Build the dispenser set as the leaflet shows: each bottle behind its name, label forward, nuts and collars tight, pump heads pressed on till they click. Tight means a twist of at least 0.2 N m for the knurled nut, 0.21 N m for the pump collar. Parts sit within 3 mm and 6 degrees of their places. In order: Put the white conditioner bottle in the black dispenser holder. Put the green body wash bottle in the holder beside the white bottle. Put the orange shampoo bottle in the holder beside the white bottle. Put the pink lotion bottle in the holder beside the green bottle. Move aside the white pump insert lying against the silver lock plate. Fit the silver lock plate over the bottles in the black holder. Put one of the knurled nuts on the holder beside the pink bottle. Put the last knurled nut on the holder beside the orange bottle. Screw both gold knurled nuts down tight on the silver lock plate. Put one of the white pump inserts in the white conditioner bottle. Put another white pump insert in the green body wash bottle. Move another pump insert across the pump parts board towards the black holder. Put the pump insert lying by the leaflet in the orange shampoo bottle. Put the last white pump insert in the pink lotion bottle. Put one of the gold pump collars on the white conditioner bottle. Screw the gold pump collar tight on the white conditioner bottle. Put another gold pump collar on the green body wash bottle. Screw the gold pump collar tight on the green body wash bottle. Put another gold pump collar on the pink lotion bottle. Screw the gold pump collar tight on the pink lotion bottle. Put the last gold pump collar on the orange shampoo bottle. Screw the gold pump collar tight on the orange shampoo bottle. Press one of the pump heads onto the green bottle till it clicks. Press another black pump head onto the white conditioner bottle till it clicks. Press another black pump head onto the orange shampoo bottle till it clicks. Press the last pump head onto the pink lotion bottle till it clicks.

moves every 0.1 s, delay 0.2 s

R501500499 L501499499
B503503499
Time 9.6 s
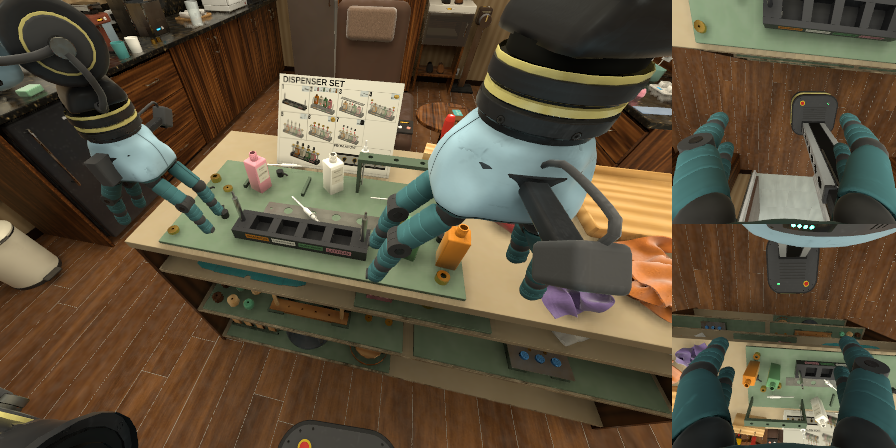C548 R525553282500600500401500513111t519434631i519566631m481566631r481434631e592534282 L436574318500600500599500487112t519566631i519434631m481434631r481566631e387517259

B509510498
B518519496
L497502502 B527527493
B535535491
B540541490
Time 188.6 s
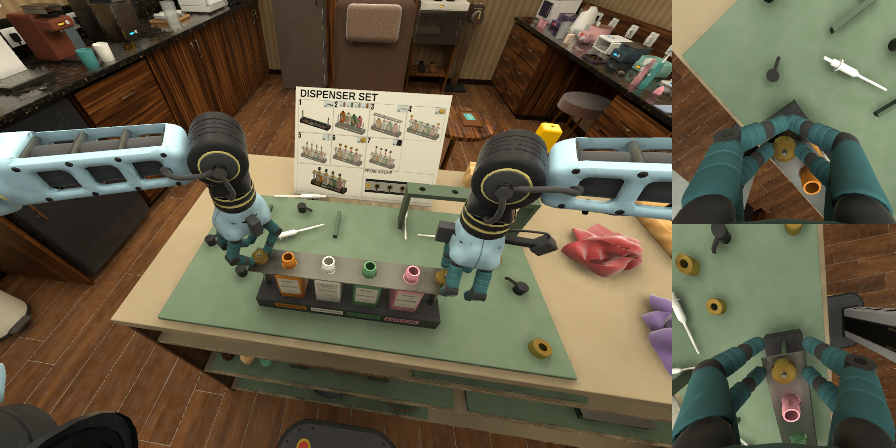C548 R551602306508600497470500404038t519473631i519527631m481528631r481472631e607529265 L460602322494600506575500566000t519508626i519498624m481483630r481518630e393543288

L503499499500517500500
hold
hold
hold
hold
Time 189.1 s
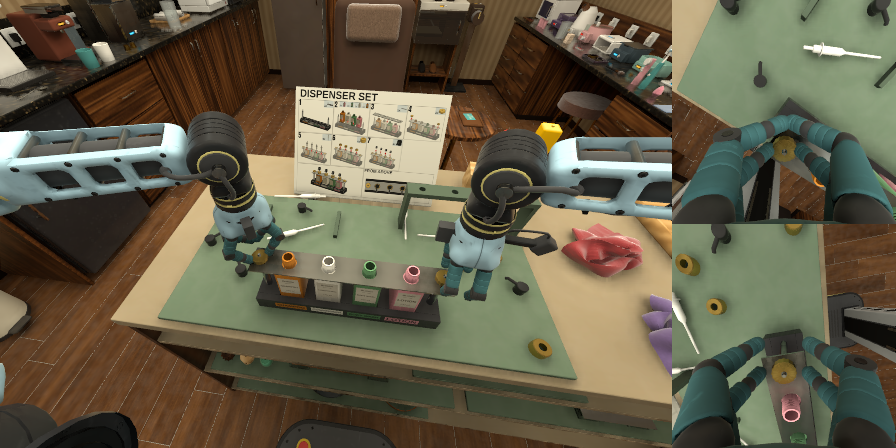C548 R551602306508600497470500404038t519473631i519527631m481528631r481472631e607529265 L461602323496600508589500546000t519508626i519498624m481483630r481518630e393543288

L500499498500500500500
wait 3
L501499498
L501499497500500500500t500491495i500513491m500532482r500468482
Lt500504501i500496501m500514494r500485494
Lt500516504i500479506m500495500r500504500
L501498498500501500500t500518505i500475507m500490501r500509501
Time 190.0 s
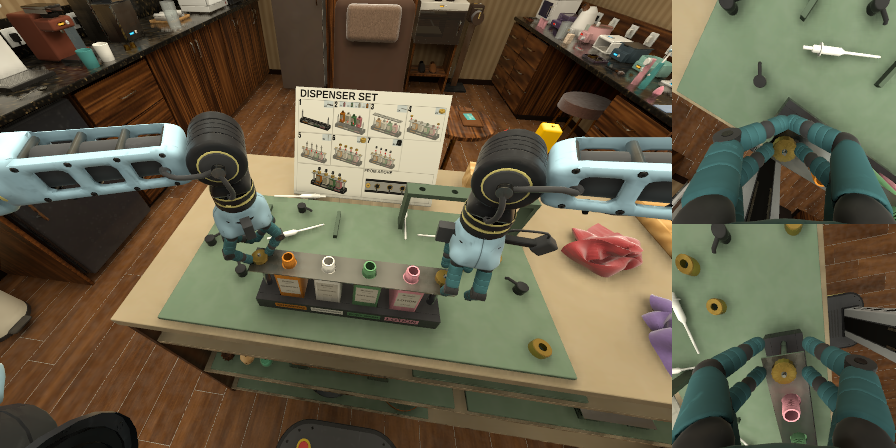C548 R551602306508600497470500404038t519473631i519527631m481528631r481472631e607529265 L461602323496600508588500547000t519511627i519496625m481482630r481519630e393543288

L501497498500502500500m500489501r500509501
Lt500506501m500492501r500507501
Lm500497500r500503500
Lr500500499
Lm500501500r500499500
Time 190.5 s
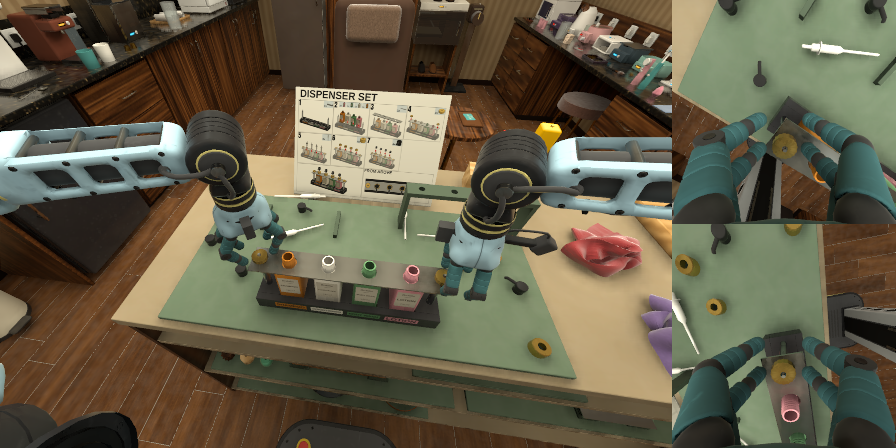C548 R551602306508600497470500404038t519473631i519527631m481528631r481472631e607529265 L461602323496600508589500545038t519527631i519473631m481472631r481528631e393543289

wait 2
L500500498500499500500
L500501498500498500500
hold
L500501499500497500500
L499500498500488500500
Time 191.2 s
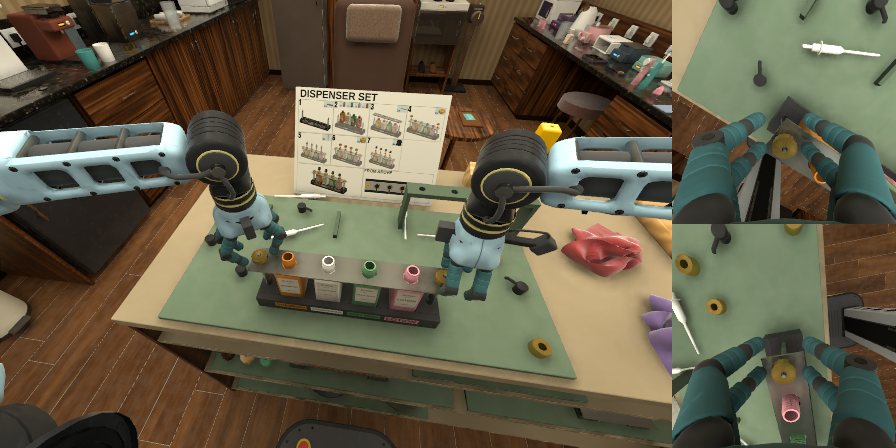C548 R551602306508600497470500404038t519473631i519527631m481528631r481472631e607529265 L461602323496600507588500547038t519527631i519473631m481473631r481527631e393543289

L497500497500476500500
L496499495500460500500
L495499493500448500500
L495499491500440500500e503496501
L496500490500437500500e502495500
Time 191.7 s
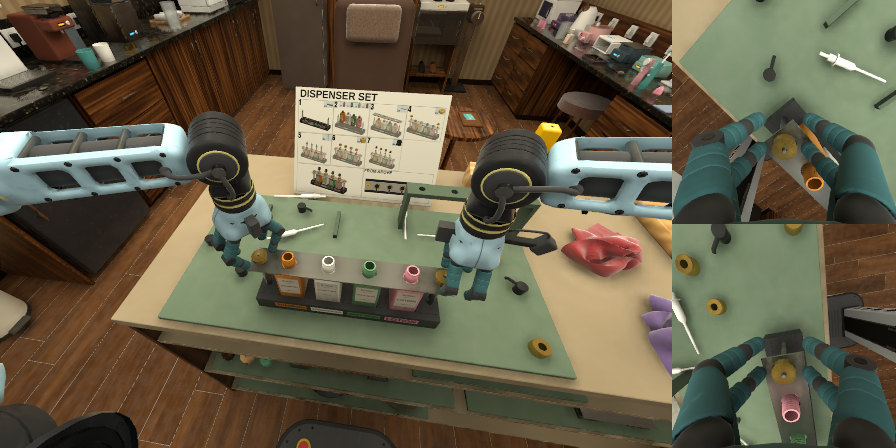C548 R551602306508600497470500404038t519473631i519527631m481528631r481472631e607529265 L460602321493600505563500578038t519527631i519473631m481473631r481527631e393543289

L498500490500436500500
L500499490500436500500
L501499490500436500500
L503500490500437500500
L504500491499437500500e502496501
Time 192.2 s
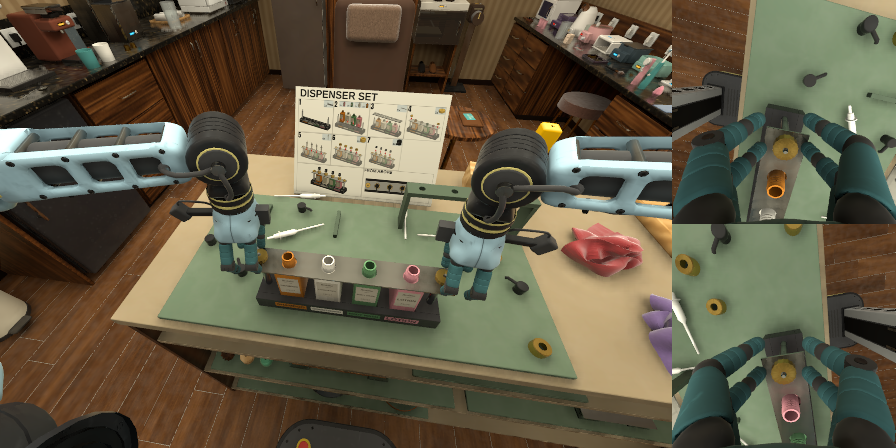C548 R551601306508600497470500404038t519473631i519527631m481528631r481472631e607529265 L459602317492600498474500597039t519527631i519473631m481473631r481527631e393542289

L506500492499438500500
R500500499 L506499494500445500500
L505499495500456500500
L503499497500473500500
hold
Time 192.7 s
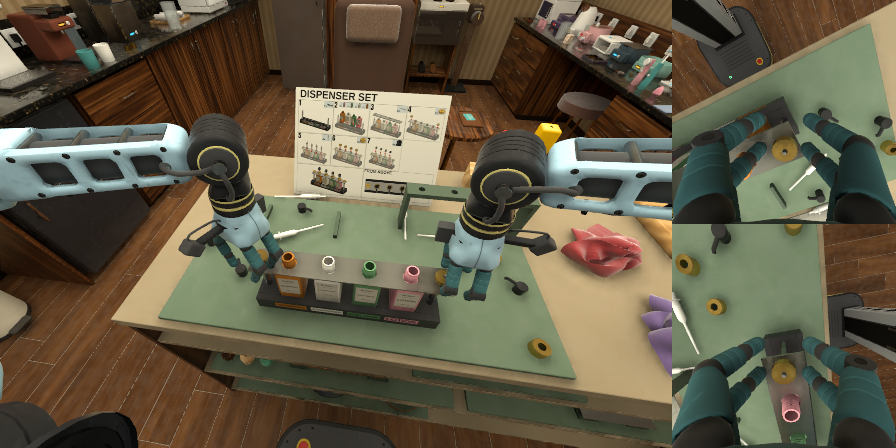C548 R551602306508600497470500404038t519473631i519527631m481528631r481472631e607529265 L461602314496600492411500545039t519527631i519473631m481473631r481527631e393541289

hold
hold
hold
L500500499t500494500i500506500m500506500r500493500
L500500499500501500500t500488500i500512500m500512500r500487500
Lt500488500i500512500m500512500
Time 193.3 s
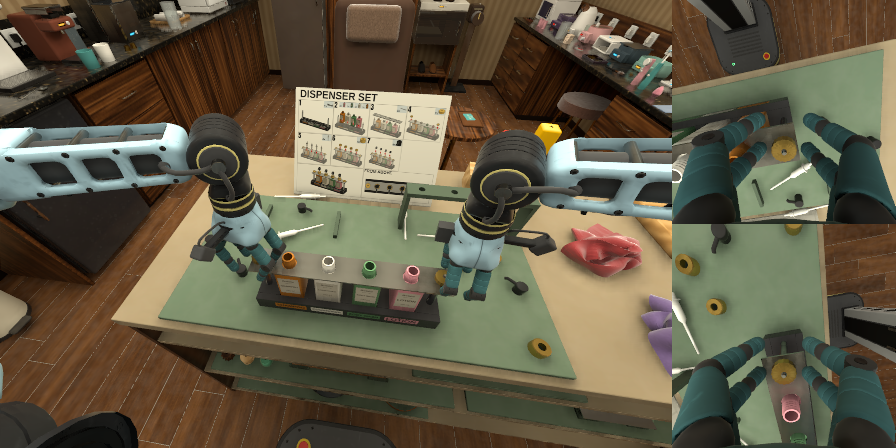C548 R551602306508600497470500404038t519473631i519527631m481528631r481472631e607529265 L461602314497600492406500535036t519526631i519474631m481474631r481526631e393541289

L500500499500502500500t500496499i500507498m500507498r500493498
L499500499500507500500t500490495i500518492m500520491r500480491
L498500500500512500500t500483490i500529483m500533482r500467481
L498500500500517500500t500480490i500530481m500537478r500462477
L498499501500519500500t500487493i500520486m500537477r500462476
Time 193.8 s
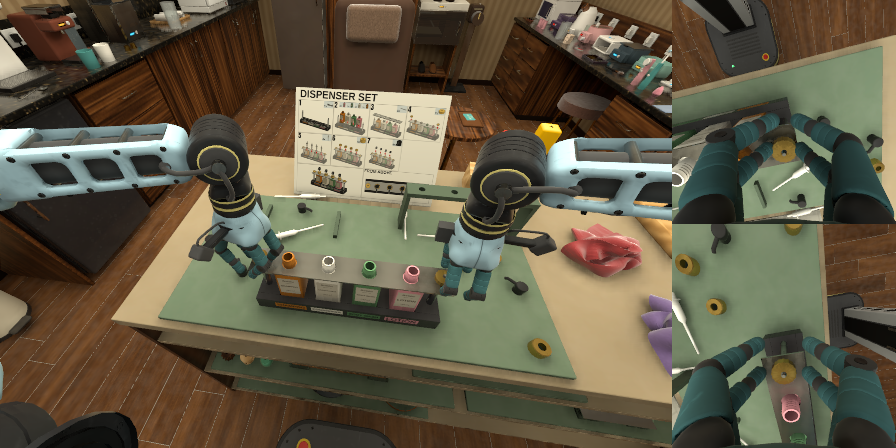C548 R551602306508600497470500404038t519473631i519527631m481528631r481472631e607529265 L461603314496600492409500541000t519508626i519496625m481482631r481518631e393542289

L499499502500521500500i500518488r500463477
L499499503501520500500m500535478
L500499503501514499500t500488494m500535479
Lr500464478
hold
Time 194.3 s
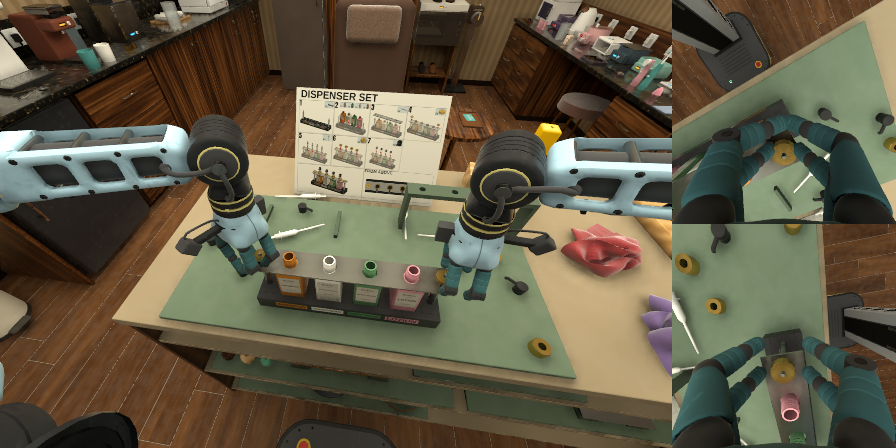C548 R551602307508600497470500404038t519473631i519527631m481528631r481472631e607529266 L460603315494600493423500564000t519508626i519498624m481483630r481517630e393542289

Lm500534479
hold
L503499501i500517488
L501500500500500500500
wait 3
L501500499500500500500
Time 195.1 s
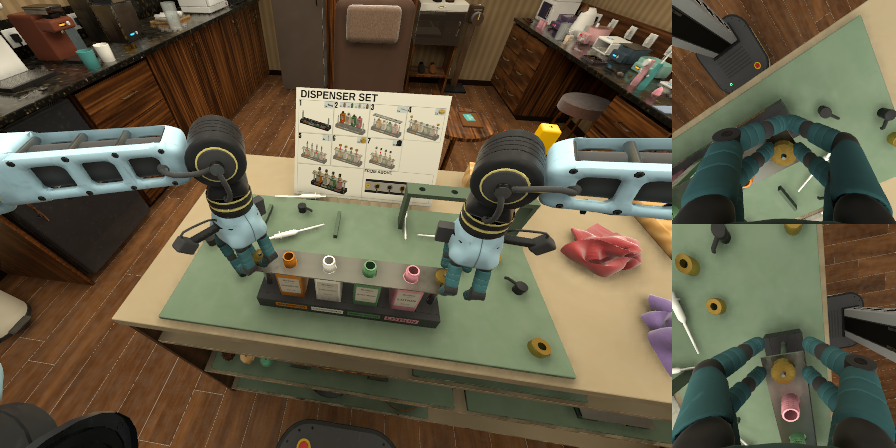C548 R551602307508600497470500404038t519473631i519527631m481528631r481472631e607529266 L459603315495600493423501564000t519508626i519498624m481483630r481517630e393543289

hold
hold
Lm500534480
L500500499500500500500
hold
Lr500465479
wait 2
L502499501501501500500t500490495i500515490m500531482r500468481
L504498502t500501500i500502499m500518492r500482492
Lt500514504i500483505m500498499r500502499
L503498502501501500500t500519505i500475507m500489501r500511501
Lm500488502r500511501
L502497500500502500500m500490501r500510500
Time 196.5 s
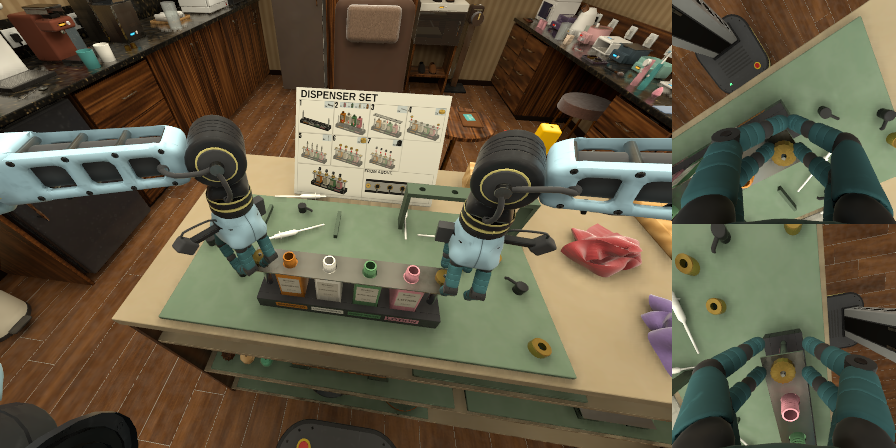C548 R551602307508600497470500404038t519473631i519527631m481528631r481472631e608529266 L460603315494600493423500564009t519516629i519491627m481481630r481519630e393542289

Lm500496500r500504500
Li500498500m500499500
Lm500501500r500499500
hold
hold
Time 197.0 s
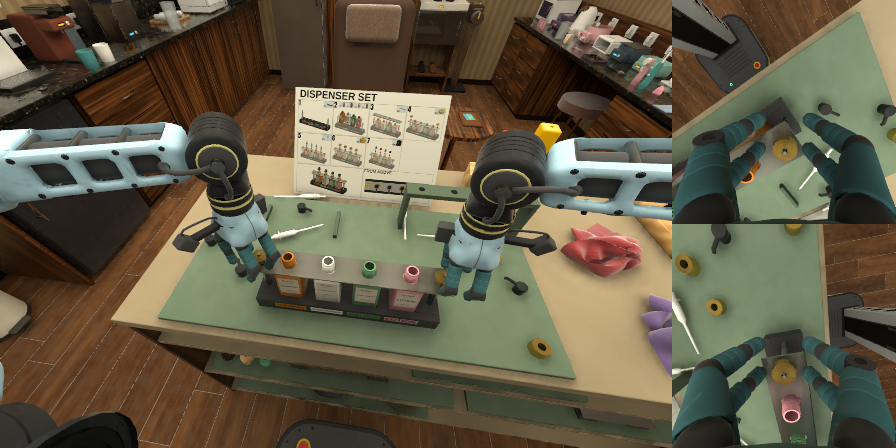C548 R551602306508600497470500404038t519473631i519527631m481528631r481472631e607529265 L460602315494600493425500566039t519527631i519473631m481472631r481528631e393542289

R505490500t500497500i500503500m500502500r500498500 L500489500503503494500
R512479501 L499479502506506487500
R527470504501500501500 L496472509511510478500
R542468506501501502500 L492474518515513472500
R555469508501501503500 L487487533518515468500
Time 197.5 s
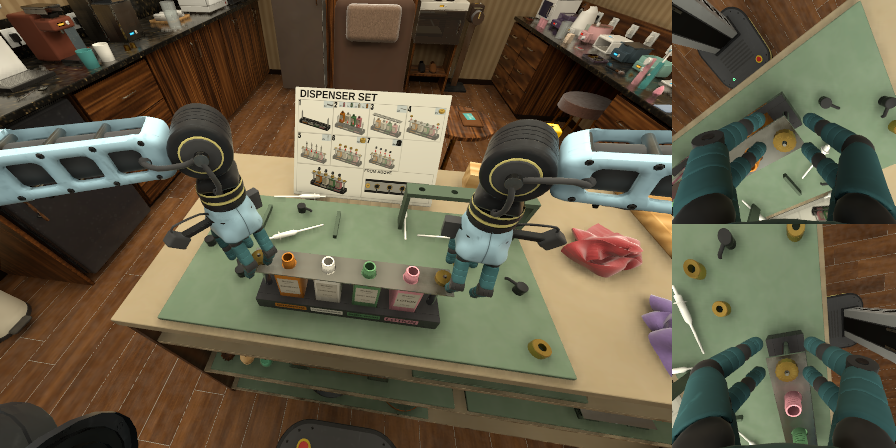C548 R554596307508600497471500404042t519470631i519529631m481530631r481470631e610528262 L460597316507600499429506570039t519527631i519473631m481472631r481528631e387544283

R562471509501500503500 L483504545520515467500
R565472510501500502500 L480522551522514468500
R565473511501500502500e514510474 L479536551523513471500
R561475510501500502500e510507479 L480547546522510474500
R556477508 L482553541521508477500
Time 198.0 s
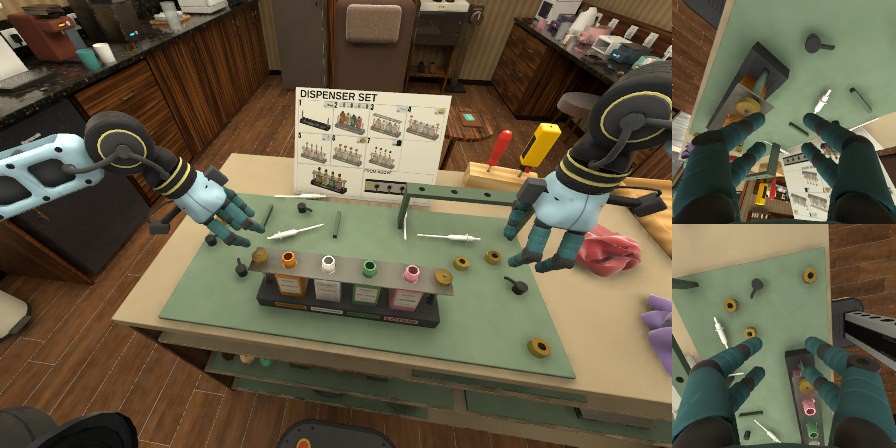C548 R579584312502600499470500405043t519470631i519529631m481530631r481470631e619534248 L455599335553583518452512587039t519527631i519473631m481472631r481528631e377554266

R546481506501500501500 L487554537518505481500
R535485504 L493552533516503484500
R521491502 L501542525512501489500
L507532517507500494500
L508518509
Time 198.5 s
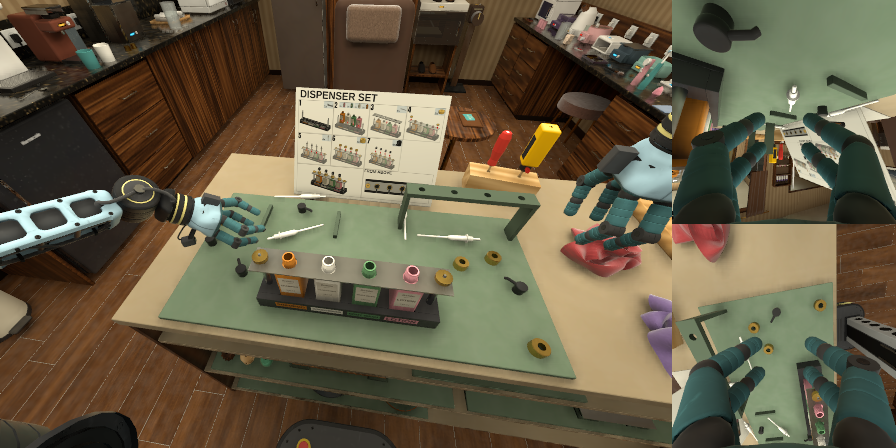C548 R598576315500600501470500405043t519470631i519529631m481530631r481470631e621536243 L451619351576558529463502593039t519527631i519473631m481472631r481528631e378560270

hold
R500500499500500500500
R500500499 L501500499501500500500
hold
L500500499
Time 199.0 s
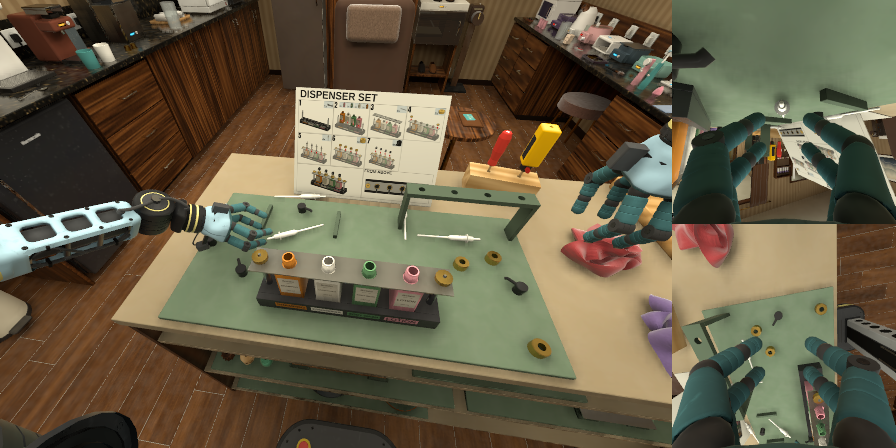C548 R598576315500600501470501405043t519470631i519529631m481530631r481470631e621536243 L453624353577556531463500593039t519527631i519473631m481472631r481528631e380562273

hold
hold
L510506501500499500500t500495500i500505500m500505500r500495500
L519513504500498500500
L524517506
L522515506t500495498i500508498m500508498r500493498e512505519
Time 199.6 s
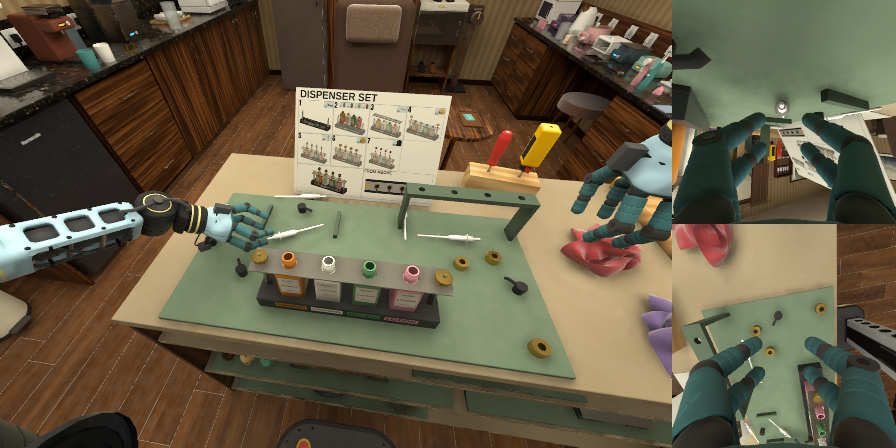C548 R598576315500600501470501405043t519470631i519529631m481530631r481470631e622536243 L456626354577556532462500592032t519524631i519476631m481475631r481525631e381563275

L514509504t500499500i500501500m500501500r500499500e509502514
Lt500501500i500499500
L501501500
hold
hold
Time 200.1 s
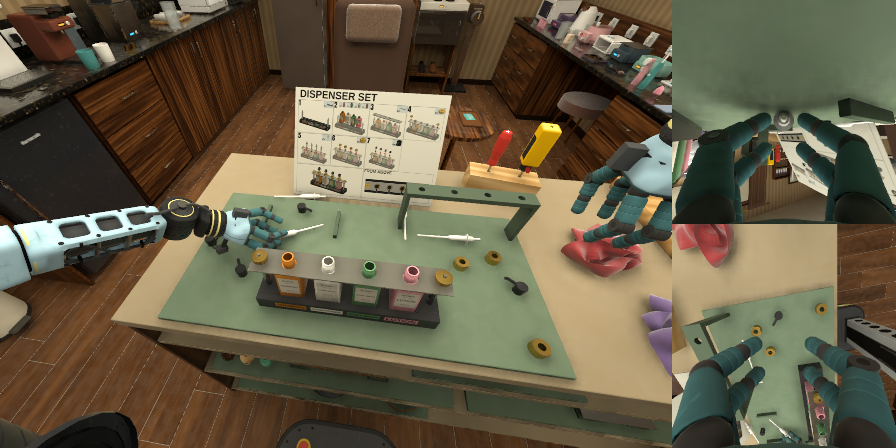C548 R598576315500600500470501405043t519470631i519529631m481530631r481470631e621536243 L461630356576556532461500592028t519522631i519478631m481478631r481522631e384564279

hold
L500499499500499499500t500495500i500505500m500505500r500496500
hold
Lt500495500m500505500r500496500
L500499499500500500500t500495500i500505500m500505500r500496500
Lt500495500i500505500m500505500r500496500
Lt500495500m500505500r500496500
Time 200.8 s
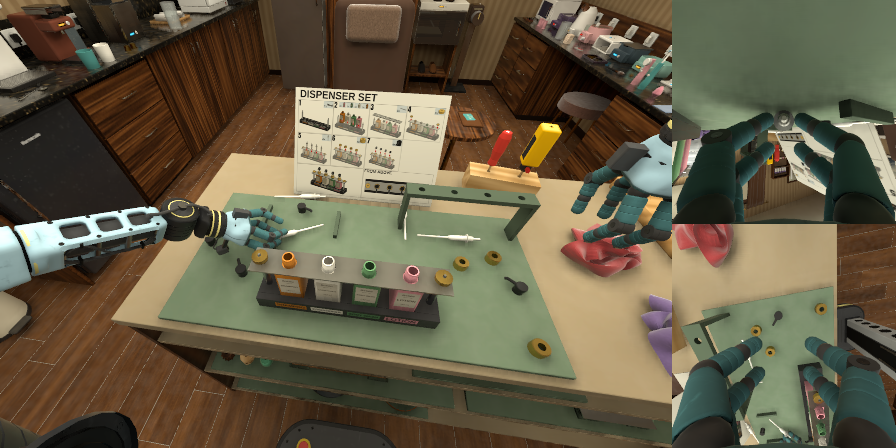C548 R598576315500600500470500405043t519470631i519529631m481530631r481470631e621536243 L461630356577555533460500592019t519517631i519482631m481483631r481518631e384564279

Lt500495500i500505500m500505500r500496500
Lt500498500i500502500m500505500r500496500
Lt500501500i500500499m500505500r500496500
Li500500499m500505500r500496500
Lm500505500r500496500
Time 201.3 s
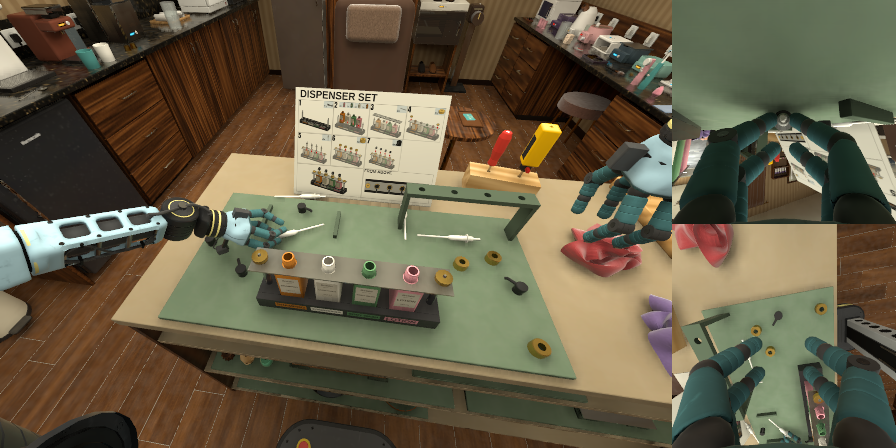C548 R598576315500600500470500405043t519470631i519529631m481530631r481470631e621536243 L461630356576556533461500592011t519512631i519486632m481490631r481513631e384564279

L500500499499500500500m500504500r500496500
Lr500496500
Lr500496500
L501492498499500500500t500497499i500504499m500505498r500496499
L502479496497499501500t500490496i500514494m500515492r500486493
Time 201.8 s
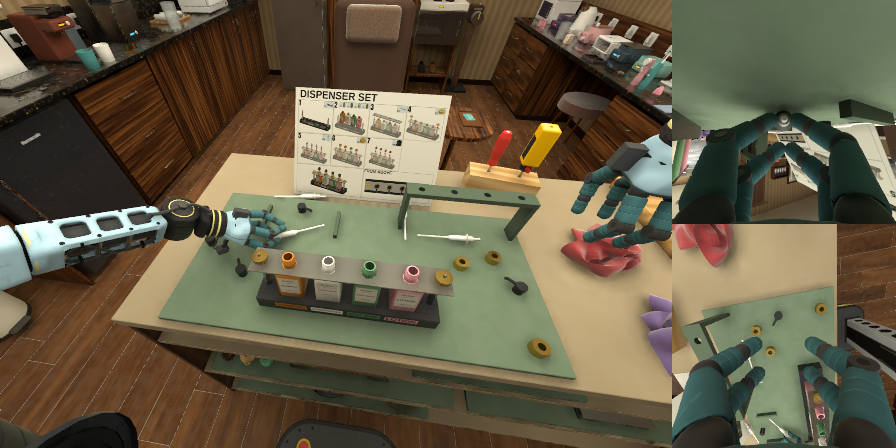C548 R598576315500600500470500405043t519470631i519529631m481530631r481470631e621536243 L461630356576556532461501592012t519514631i519486631m481494632r481508631e384564280

L509463490489497504500t500484493i500523489m500524486r500478487
L518450482477494508500t500483491i500525486m500526483r500475484
L526442474467489512500i500525487
L530439470461484517500
L531438468459481520500t500485493e527449523
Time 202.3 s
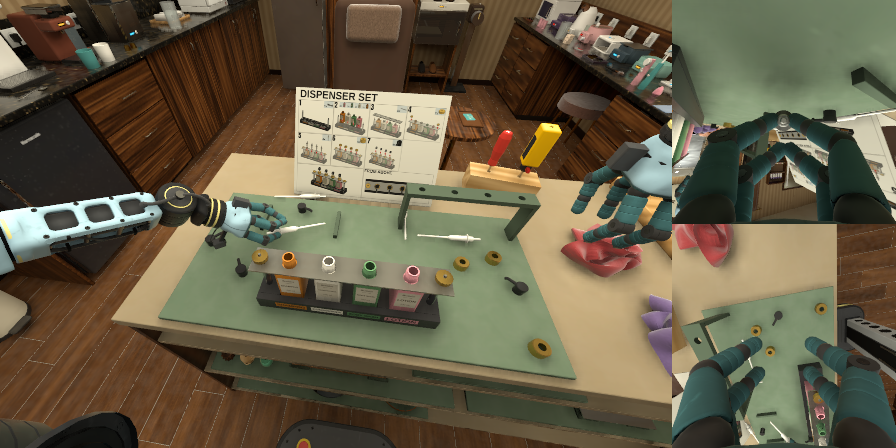C548 R598576315500600500470500405043t519470631i519529631m481530631r481470631e622536243 L467615351571567523455518587007t519510630i519488630m481496631r481506630e384553280

L531439467459479523500e537449527
L532439466460478524500e547448528
L533438466461477526500
L534438465463476528500
L535438465466475530500
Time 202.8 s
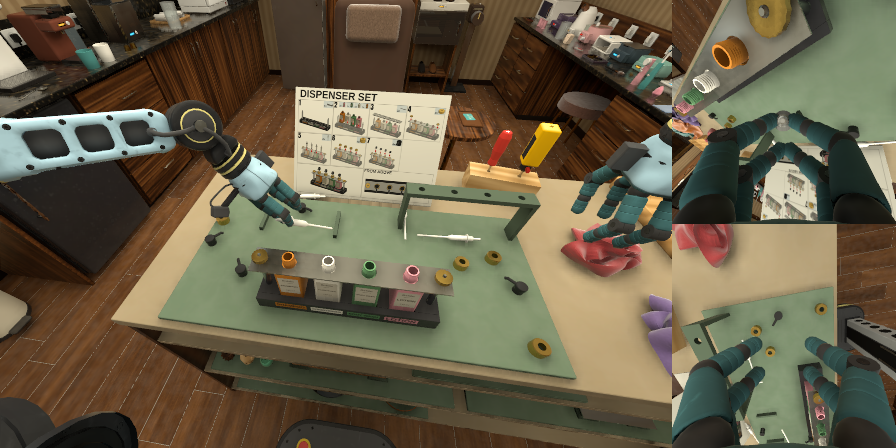C548 R598576315500600500470500405043t519470631i519529631m481530631r481470631e621536243 L479590337543590493423540549007t519510630i519488630m481496631r481506630e399531290

L534442465469476531500
L533447467472477531500
L528462471477481527500e566480506
L521482478483486521500e551489504
L512497486489492513500
